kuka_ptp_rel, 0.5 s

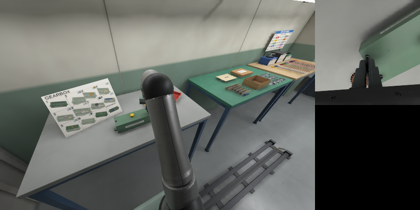R joints 4 33 -10 87 7 60 12, 598 -106 108, 0 0 -100, 46 89 0, 4. Torso joints 487. Base. Camera 10 111 651, 70 -35 -62, -45 -90 0

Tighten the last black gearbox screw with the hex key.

PTP_REL {A1 -4.51, A2 0.43, A3 -6.83, A4 0.44, A5 4.11, A6 0.21, A7 28.28}
GRIP(0.0)
